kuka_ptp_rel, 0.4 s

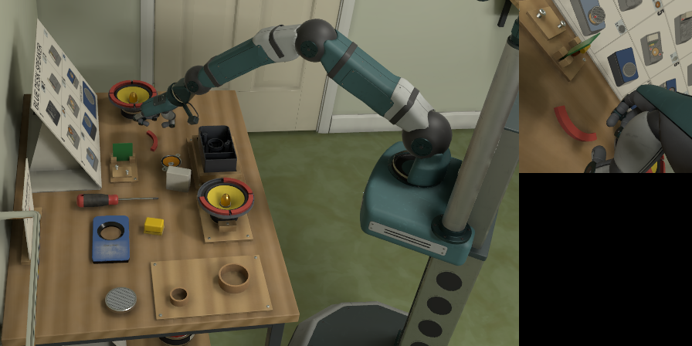R joints 1 57 75 7 -31, 780 -11 35, 14 -31 -94, 91 41 0, 20, tips 17 23 107, 17 71 107, 6 44 74. Torso joints 613. Base. Camera -5 1464 1278, 23 -73 -64, -92 -38 10

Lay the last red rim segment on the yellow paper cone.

PTP_REL {A1 -0.08, A2 4.78, A3 -2.35, A4 -2.46, A5 0.06}
